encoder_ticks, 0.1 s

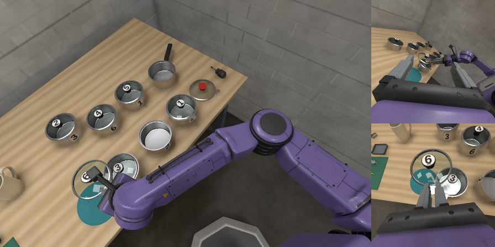R joints 90 -6 92 89 28 83 40, 470 237 169, 55 41 -73, 60 -80 0, 14. L joints 141 134 77 109 110 97 -63, 341 489 315, 70 -71 -10, -64 -68 36, 94. Torso joints 712. Camera 252 55 755, 44 -17 -88, -47 -88 -7
3071,1977,3095,3058,2362,2994,2504,14,3648,3577,2925,3291,3300,3151,1332,94,712

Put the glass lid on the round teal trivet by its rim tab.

3035,1871,3061,2960,2325,2965,2544,0,3648,3577,2925,3291,3301,3151,1332,94,712
